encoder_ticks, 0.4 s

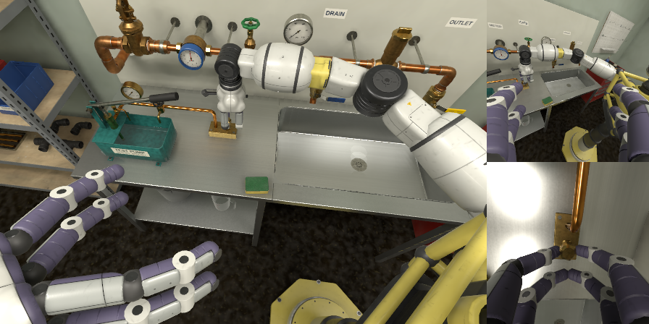R joints 100 7 -104 45 100 -87 77, 951 -156 89, 8 -7 -99, 76 -65 10, 28, tips 28 -27 233, 29 27 234, -29 10 228, -29 -10 228. L joints 76 56 -18 104 -47 90 -93, 521 324 590, 7 -91 -41, -95 -18 24, 202, tips 29 117 235, 29 -117 234, -29 -117 234, -29 117 234. Torso joints 588. Camera 339 297 965, 40 -34 -85, -64 -77 1
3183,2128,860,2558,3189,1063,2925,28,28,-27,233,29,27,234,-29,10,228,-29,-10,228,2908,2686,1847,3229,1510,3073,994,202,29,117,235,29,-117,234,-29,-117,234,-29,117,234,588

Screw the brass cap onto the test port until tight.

3187,2077,828,2496,3226,1030,3420,14,29,-4,224,29,-5,220,-29,-3,222,-29,4,222,2907,2686,1848,3230,1510,3072,994,202,29,117,235,29,-117,234,-29,-117,234,-29,117,234,589
